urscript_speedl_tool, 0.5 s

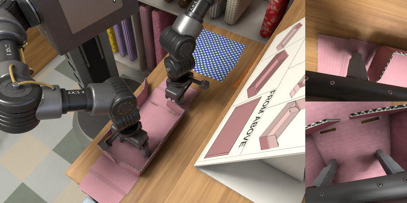R -132 873 411, 0 100 0, -82 0 57, 90. L 32 863 579, 0 100 0, -56 0 -83, 0. Base. Camera 887, -6 83 56, 100 8 0

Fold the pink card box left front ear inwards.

speedl(in_tool([0.000, 0.000, 0.000, 0.00, 0.00, 0.00]), a=5) # right
rq_move(46) # right
speedl(in_tool([-0.142, -0.060, 0.000, 0.00, 0.00, 0.00]), a=5) # left
rq_move(255) # left
set_base([0.000, 0.000, 0.000])
